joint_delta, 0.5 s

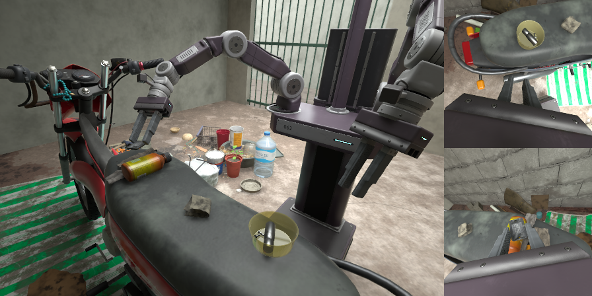R joints 33 52 68 64 47 -91, 651 -365 96, 72 32 -62, 34 -93 -9, 37. L joints 9 24 95 20 45 -50, 525 194 118, 33 -19 -93, -49 -87 0, 22. Torso joints 512. Camera 984 239 384, -69 -58 -44, -65 76 1

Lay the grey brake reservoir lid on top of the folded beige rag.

R384437631580429421490 L500500500501500499500
